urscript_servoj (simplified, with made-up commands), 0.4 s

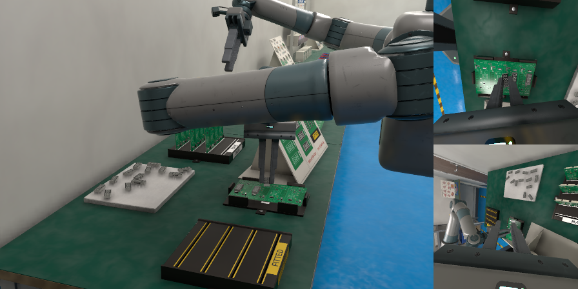R joints 90 52 -70 84 -51 89 29, 622 -244 337, -11 70 -70, 11 -70 -71, 30. L joints 80 10 -92 120 -104 89 43, 415 -66 71, 3 -7 -100, 93 38 1, 15. Torso joints 669. Base. Camera 27 980 516, 44 -85 -30, -89 -46 1
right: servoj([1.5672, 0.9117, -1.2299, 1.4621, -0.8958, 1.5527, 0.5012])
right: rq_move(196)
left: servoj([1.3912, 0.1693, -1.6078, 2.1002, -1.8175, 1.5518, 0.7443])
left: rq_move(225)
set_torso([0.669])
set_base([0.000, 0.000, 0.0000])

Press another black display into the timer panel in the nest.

left: servoj([1.3677, 0.1509, -1.6435, 2.1078, -1.8469, 1.5165, 0.5832])
left: rq_move(255)
set_base([0.000, 0.000, -0.0001])
